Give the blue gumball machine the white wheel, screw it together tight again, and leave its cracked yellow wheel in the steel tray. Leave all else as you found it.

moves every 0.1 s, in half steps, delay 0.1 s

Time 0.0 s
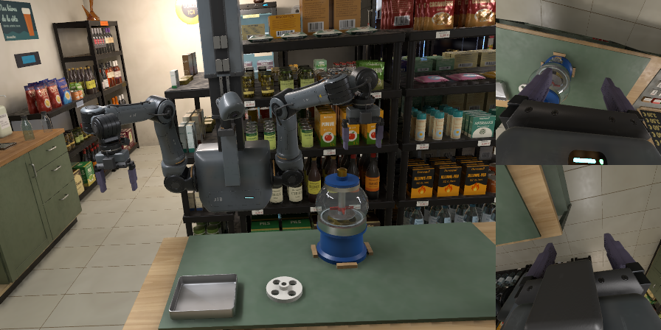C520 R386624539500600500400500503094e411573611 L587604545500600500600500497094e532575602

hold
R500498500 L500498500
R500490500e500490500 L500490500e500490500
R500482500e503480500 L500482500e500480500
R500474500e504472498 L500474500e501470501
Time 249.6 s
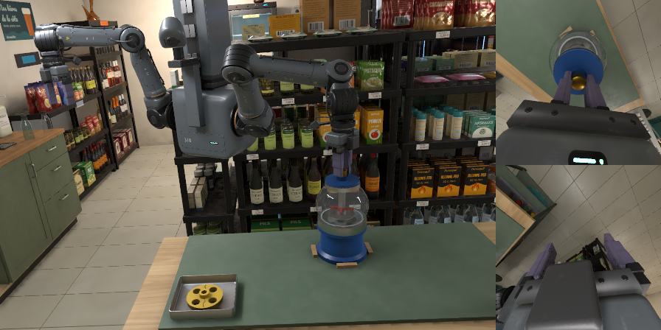C520 R329558592500600500414500552094e386507641 L564613513500600500575500566027e494530537

L500500500499502499523
hold
hold
hold
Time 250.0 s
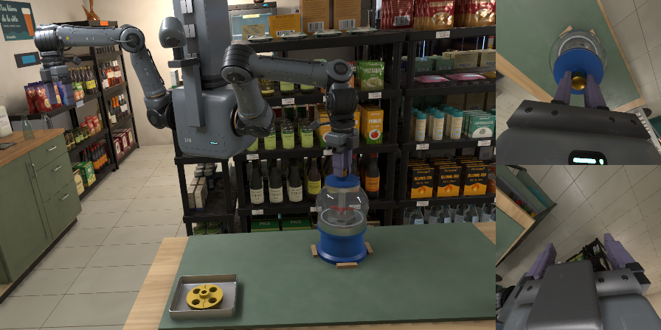C520 R329558592500600500414500552094e386507641 L564613513500600500576500565038e493530537

L500500500
hold
L500488500
L500470500e505476524
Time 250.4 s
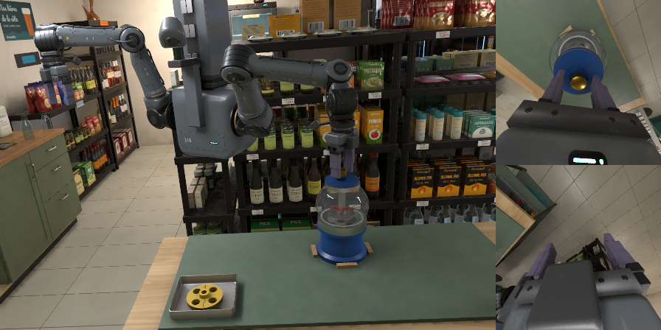C520 R329558592500600500414500552094e386507641 L564613513500600500576500565050e493531537

L503448497500492500530e510460539
L504432493500476500500e517458543
L515430478500464500500e535462538
L530442459500462500500e559470528
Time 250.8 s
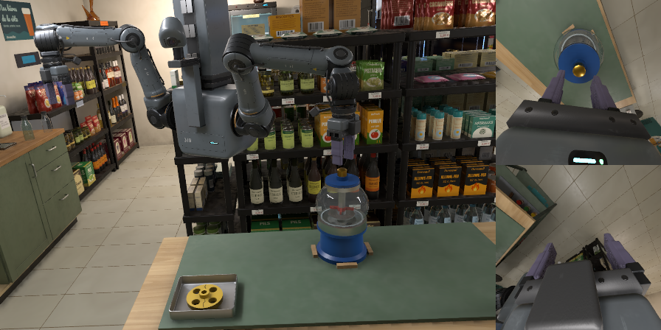C520 R329558592500600500414500552094e386507641 L565600512500600500567500574050e495523545

L537458452500462500500e567480519
L531472461500462500500e559488516
L518484475500472500500
L507494490500488500500
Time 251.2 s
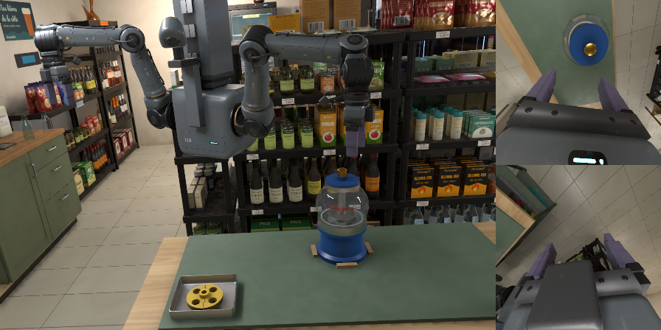C520 R329559592500600500414500552094e386507641 L572592503500600500544500590080e508519550

hold
hold
hold
hold
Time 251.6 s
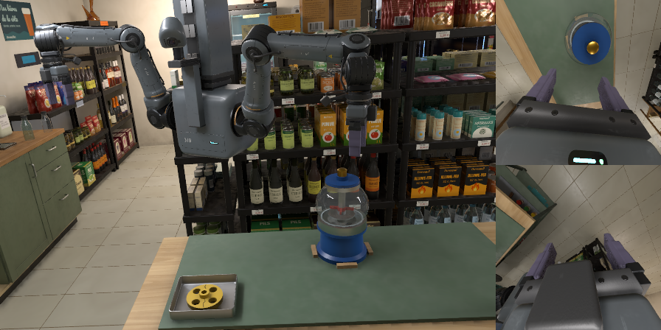C520 R329558592500600500414500552094e386507641 L572592503500600500542500591080e510518550

hold
hold
hold
hold
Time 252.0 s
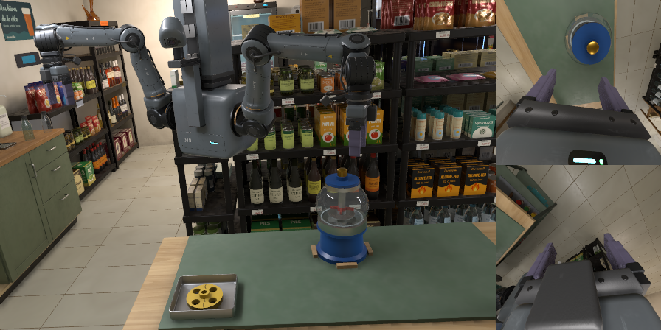C520 R329558592500600500414500552094e386507641 L572592503500600500542500591080e510518550

done
